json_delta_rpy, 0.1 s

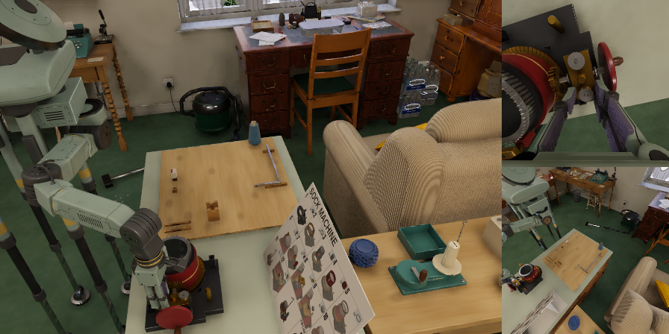R 449 -593 97, 0 0 -100, -27 -96 0, 31. Base. Camera 617 -1242 942, 10 80 -59, 98 -17 -5

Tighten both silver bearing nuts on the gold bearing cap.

{"arm": {"position": {"x": 7.1, "y": -0.3, "z": -0.2}, "rotation": {"roll": 0.0, "pitch": 0.0, "yaw": 4.0}}}
